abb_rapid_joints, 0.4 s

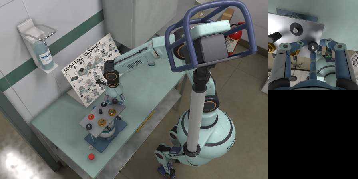R joints -38 13 103 -7 58 150, 354 275 222, -1 0 -100, -33 -95 0, 43, tips 0 -29 146, 26 15 147, -26 14 147. Torso joints 247. Base. Camera -167 767 1283, 37 -47 -80, -78 -62 0
MoveAbsJ [-37.9,12.8,102.7,-6.6,57.8,150.2], vmax, fine, tool0;
g_MoveTo 42.6;
Set_thumb [0.0,-28.9,146.5];
Set_index [25.7,14.8,146.6];
Set_middle [-25.5,14.4,146.8];
Set_torso [247.4];
Set_base [0.0,0.0,0.0];

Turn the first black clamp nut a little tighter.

MoveAbsJ [-38.0,12.8,102.7,-6.8,57.7,121.4], vmax, fine, tool0;
g_MoveTo 42.2;
Set_thumb [0.0,-28.7,146.5];
Set_index [26.2,14.9,146.7];
Set_middle [-25.3,14.1,146.8];
Set_base [0.0,-0.1,0.0];
